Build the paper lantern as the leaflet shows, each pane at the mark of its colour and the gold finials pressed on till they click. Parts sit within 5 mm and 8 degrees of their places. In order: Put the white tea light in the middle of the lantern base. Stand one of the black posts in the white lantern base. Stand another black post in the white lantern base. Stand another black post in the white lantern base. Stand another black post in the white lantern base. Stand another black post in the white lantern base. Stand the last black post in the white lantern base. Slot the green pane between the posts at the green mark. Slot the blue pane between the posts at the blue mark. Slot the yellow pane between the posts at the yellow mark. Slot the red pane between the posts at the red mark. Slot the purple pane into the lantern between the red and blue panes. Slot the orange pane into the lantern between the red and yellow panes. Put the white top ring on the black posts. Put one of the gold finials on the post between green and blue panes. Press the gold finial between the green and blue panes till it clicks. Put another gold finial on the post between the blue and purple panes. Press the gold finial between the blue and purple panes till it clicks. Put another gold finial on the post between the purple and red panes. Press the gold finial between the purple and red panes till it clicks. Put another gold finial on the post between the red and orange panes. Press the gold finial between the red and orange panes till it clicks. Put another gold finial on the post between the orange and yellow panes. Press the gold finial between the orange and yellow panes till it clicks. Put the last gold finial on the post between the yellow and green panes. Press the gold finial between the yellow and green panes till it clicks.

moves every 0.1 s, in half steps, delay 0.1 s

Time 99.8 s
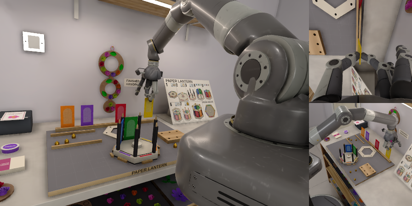C512 R496545499498600504449495586000t500487675i530606671m500509676r470598675e531445408

R503494425500526500500i500497501r500499500
R504502406502536501500
R503506398502542501500i500497501r500498500
R504506396500544500500i500496502r500497501
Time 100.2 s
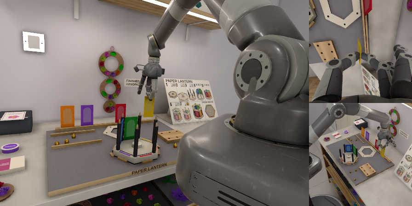C512 R497543483498600505467494594000t500487675i530601674m500509676r470597675e532431397

R505508398501546498500i500495502
R503506398501546498500
R503506398501546498500
R504508399500546500500
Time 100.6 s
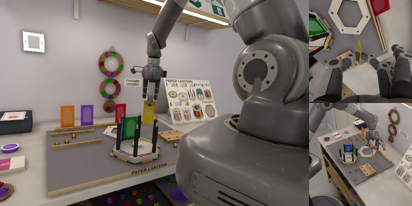C512 R498544460500600508502492600000t500487675i530596676m500509676r470595676e531419380

R504508399500544500500
R503506401501540498500
R502506410501534498500
R502506422501528498500
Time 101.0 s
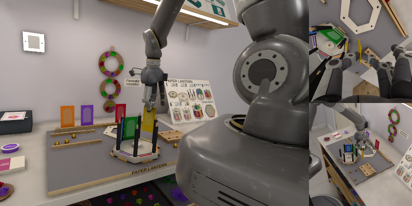C512 R499546438503600509535491593000t500487675i530595676m500509676r470594676e531411365

R501504448498516499500
R495502469498506499500
R493504480
R492504484
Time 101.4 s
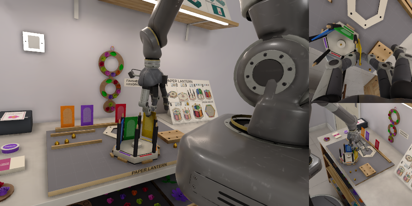C512 R499546425505599509548490587000t500487675i530595676m500509676r470594676e532408358

R494502491
hold
hold
hold
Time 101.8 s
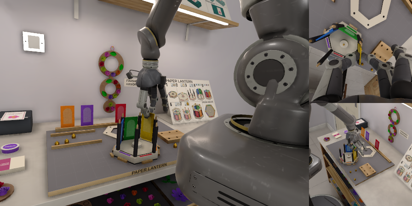C512 R498547423505599509547490587000t500487675i530595676m500509676r470594676e532408357

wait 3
R500502500
R498504499
R498506499
R500510500
R500510500
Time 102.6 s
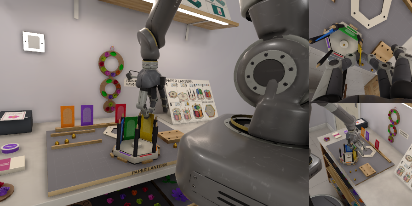C512 R498548422505599509548490587000t500487675i530595676m500509676r470594676e531409358

R500510500
R500510500
R500512500
R500512500
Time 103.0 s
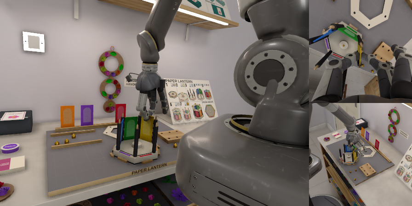C512 R498550423505599509547490587000t500487675i530595676m500509676r470594676e530409359

R500510500
R500508500t500504499m500495498
R501506498t500499500m500499500
Rt500498500m500501500
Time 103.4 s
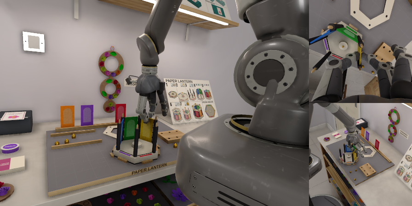C512 R498553423505599509547490587000t500487675i530595676m500509676r470594676e529410361

R500500500t500497500m500503500
Rt500497500m500504500
Rt500496500m500504500
Ri500512494m500505500r500513494
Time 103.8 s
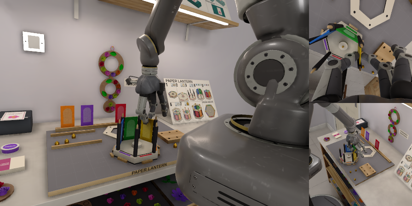C512 R498553423505599509547490587004t500484675i530595676m500512677r470594676e529410361

Rt500497501i500520489m500504501r500520489
R500494500t500497501i500520488m500504501r500523486
R500482500i500516489m500503501
R498460503t500498500i500511491r500511491
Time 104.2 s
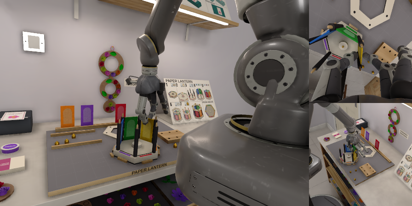C512 R498553423505599509547490587012t500481676i530612667m500517677r470613667e529410360

R494432508500496500500i500507494
R484420525497484500500i500504496r500505496
R469428549496468502500
R456456567494452501500
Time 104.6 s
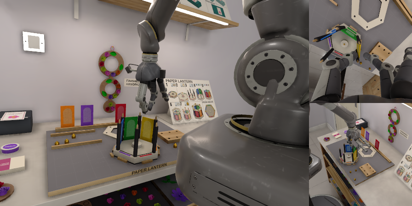C512 R496539425504600509543490590016t500479676i530623658m500518678r470621660e534407355

R451488573494444501500i500501499
R451510573494442501500
R454518573494440501500
R453524575494440501500e478548581
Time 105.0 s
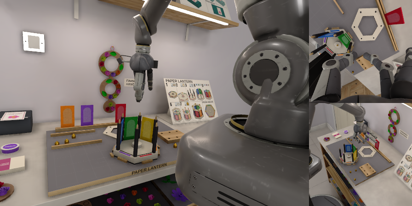C512 R485534440500600505503495600016t500479676i530624657m500518678r470625657e529412366

R450526575496440499500
R449526579496446499500
R444526583497458500500
R443528585500474500500
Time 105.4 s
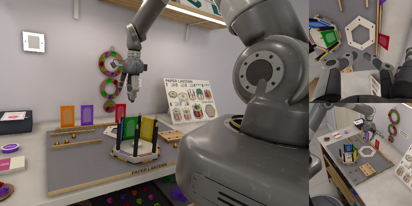C512 R474540457500600500459500591016t500479676i530624657m500518678r470625657e523425384

R444528583
R454524570
R466516550
R480508527
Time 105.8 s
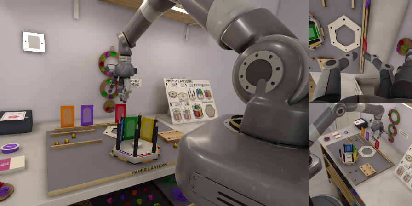C512 R462546475501600499449501586016t500479676i530624657m500518678r470625657e514443398

R493502510
hold
hold
hold
